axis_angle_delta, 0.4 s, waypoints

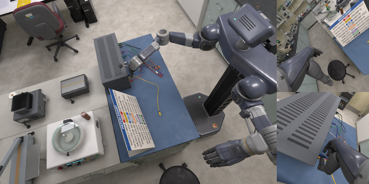R 639 -267 990, 22 20 -96, -2 -98 -21, 12, tips 17 28 107, 17 66 108, 7 43 74, -10 41 63, -22 40 58. L 377 432 1260, 0 0 -100, -100 0 0, 96, tips 15 12 123, 21 -106 124, 4 -106 125, -13 -107 122, -28 -104 102. Base. Camera 640 438 1994, -2 -47 -88, -96 26 -12

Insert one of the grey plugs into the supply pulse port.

right position: -3.3 -2.3 2.3; rotation: -0.31 -0.07 0.95 6.6; gripper: 1.1; thumb: 0.1 -0.1 -0.1; index: 0.0 0.0 0.0; middle: 0.0 0.0 0.0; ring: 0.0 0.0 0.2; little: 0.1 0.0 0.1
left position: 0.0 0.0 0.0; rotation: 0.99 -0.17 0.00 0.1
base: 0.0 0.0 0.0
